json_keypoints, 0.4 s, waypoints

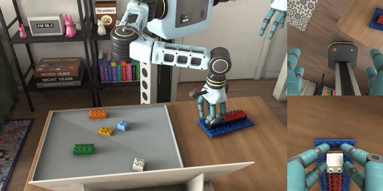R 493 -245 66, 0 1 -100, -97 23 1, 17, tips 19 -17 131, 19 17 131, -19 21 133, -19 -22 133. L 453 115 287, 0 0 -100, 0 -100 0, 112, tips 19 66 131, 19 -66 131, -19 -66 131, -19 66 131. Base. Camera 938 -831 655, -67 46 -58, 57 82 -1
{"right": {"points": [493.8, -245.4, 185.7, 511.2, -248.9, 65.6, 475.2, -240.3, 65.8], "thumb": [18.6, -16.7, 131.2], "index": [18.6, 16.5, 131.2], "middle": [-18.6, 21.1, 132.7], "ring": [-18.6, -22.2, 132.6]}, "left": {"points": [453.7, 114.7, 407.4, 453.5, 48.9, 287.3, 453.5, 180.6, 287.4], "thumb": [18.6, 66.1, 131.0], "index": [18.6, -66.1, 131.0], "middle": [-18.6, -66.1, 131.0], "ring": [-18.6, 66.1, 131.0]}, "base": [0.0, 0.0, 0.000]}

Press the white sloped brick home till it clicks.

{"right": {"points": [493.7, -242.6, 185.0, 506.0, -246.3, 64.9, 480.6, -240.3, 65.0], "thumb": [18.6, -10.0, 131.3], "index": [18.6, 11.9, 131.2], "middle": [-18.6, 15.9, 130.5], "ring": [-18.6, -18.1, 131.4]}, "base": [-0.1, 0.2, 0.000]}
